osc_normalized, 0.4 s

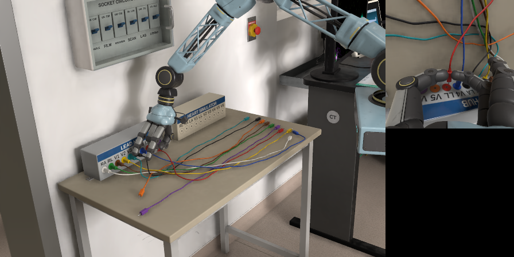R 866 -40 41, 17 24 -96, 27 92 28, 4, tips 0 -15 158, 30 95 176, 0 13 159, -30 95 177. Base. Camera 260 1490 799, 27 -88 -38, -96 -27 -6

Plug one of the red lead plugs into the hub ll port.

[0.035, -0.015, -0.022, -0.001, 0.002, -0.007, 1.00, 0.000, 0.000, 0.000, 0.000, 0.000, 0.000, 0.000, 0.000, 0.000, 0.000, 0.000, 0.000, 0.000, 0.000, 0.000]
